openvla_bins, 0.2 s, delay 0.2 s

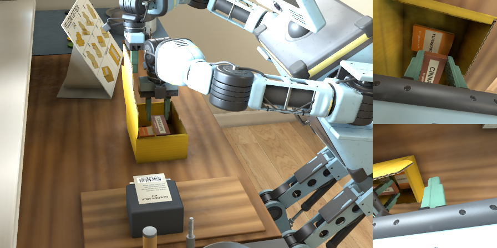R -165 -175 1695, -4 94 34, -23 -34 91, 0. L -87 -24 1598, -5 88 47, 98 -5 21, 41. Base. Camera 823, 2 -88 -48

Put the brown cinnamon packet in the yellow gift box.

128 128 128 128 128 128 0 128 136 133 128 128 128 89 128 128 128
